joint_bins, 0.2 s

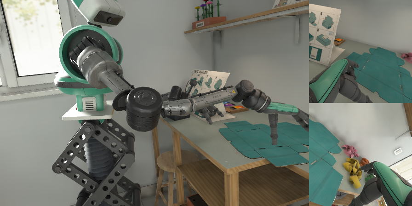R joints 44 44 -40 81 18 -50 35, 663 -359 114, 26 -21 -94, 96 -7 29, 96, tips 15 -12 123, 21 106 124, 4 106 125, -13 107 122, -28 104 102. L joints 22 8 -47 101 -25 -70 112, 529 -37 91, 49 -51 -71, -72 -70 0, 72, tips 15 12 123, 15 -106 124, 6 -44 75, -10 -40 66, -21 -39 60. Torso joints 287. Base. Camera 180 -1002 422, 7 97 -23, 99 -9 -9

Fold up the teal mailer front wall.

135 98 136 108 123 116 125 255 128 128 128 128 128 128 128 128 128 128 128 128 128 128 128 128 128 128 128 128 128 128 190 128 128 128 128 128 128 128 128 128 128 128 128 128 128 128 128 128 128 128
